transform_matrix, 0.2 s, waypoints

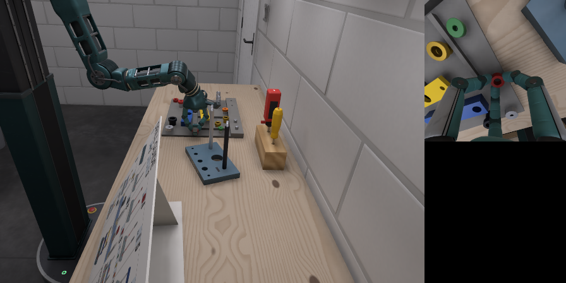R 494 -21 26, 0 0 -100, -86 -50 0, 18, tips 0 -15 151, 20 12 152, -12 7 151. Base. Camera 499 -1008 547, 6 86 -51, 100 -4 4
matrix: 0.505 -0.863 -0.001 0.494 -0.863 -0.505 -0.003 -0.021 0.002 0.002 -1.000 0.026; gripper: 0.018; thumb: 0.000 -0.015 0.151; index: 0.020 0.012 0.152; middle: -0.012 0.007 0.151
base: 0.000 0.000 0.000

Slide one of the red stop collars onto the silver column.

matrix: 0.422 -0.907 0.015 0.503 -0.907 -0.422 -0.001 -0.047 0.007 -0.013 -1.000 0.082; gripper: 0.004; thumb: 0.000 -0.008 0.148; index: 0.009 0.005 0.147; middle: -0.003 0.002 0.146
